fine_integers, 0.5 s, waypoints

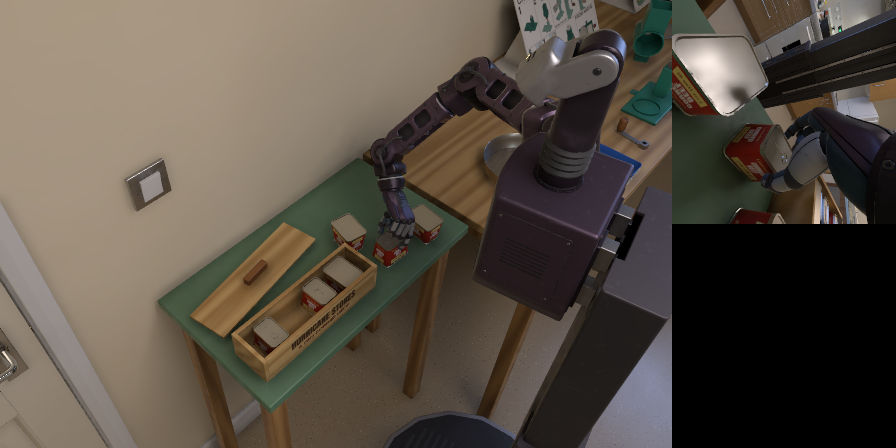R 379 -176 939, 12 43 -89, -96 26 0, 35, tips 13 6 104, 13 71 105, 5 36 62, -8 34 56, -18 33 50. Base. Camera -37 709 2039, 37 -57 -74, -84 -55 0
37893,-17569,93876,-16671,21837,3933,3537,1285,596,10444,1251,7137,10533,515,3650,6214,-801,3372,5582,-1766,3259,5000,0,0,0

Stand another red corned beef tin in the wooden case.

37903,-17614,93108,-16671,21834,3907,1337,1429,3142,10141,1458,4626,10119,515,3650,5914,-801,3372,5282,-1766,3259,4800,-8,-11,2
